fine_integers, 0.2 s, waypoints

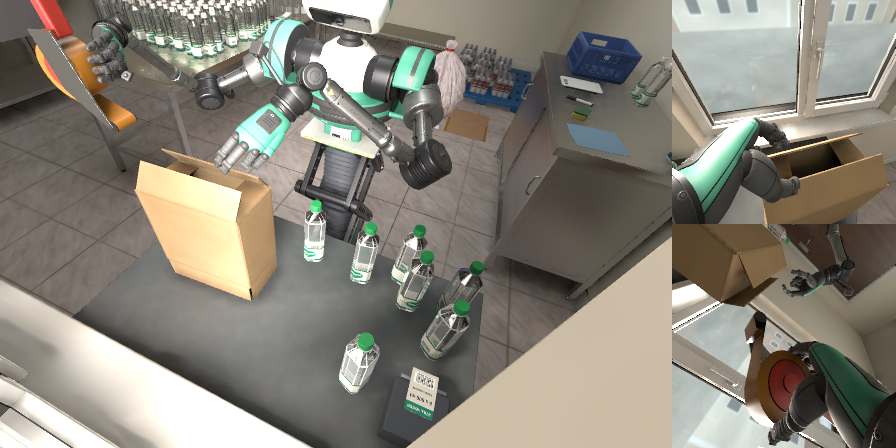R 561 -387 507, 100 4 0, -4 100 0, 96, tips 3 -13 121, 22 108 122, 4 106 123, -14 101 121, -29 91 108. L 548 -42 407, 13 -56 -82, -99 -11 -8, 47, tips 15 -16 124, 24 -78 125, 7 -78 125, -10 -40 66, -21 -39 60. Base. Camera 974 342 792, -66 -23 -72, -40 91 8
56071,-38663,50717,-360,15673,305,9600,309,-1251,12100,2158,10776,12152,351,10633,12270,-1372,10144,12058,-2939,9074,10819,54800,-4244,40679,19952,-18269,7058,4701,1507,-1569,12430,2372,-7767,12522,674,-7773,12548,-974,-3995,6608,-2134,-3900,5963,0,0,0

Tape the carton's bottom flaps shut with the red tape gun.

55975,-38290,50951,-374,15653,281,8935,-344,2235,12333,2017,9816,12421,306,9433,12334,-1230,8729,12222,-2643,7973,11048,54714,-3879,40717,19923,-18248,7096,4696,1515,-1628,12424,2374,-7749,12521,672,-7778,12544,-979,-3993,6613,-2111,-3903,5973,0,0,0
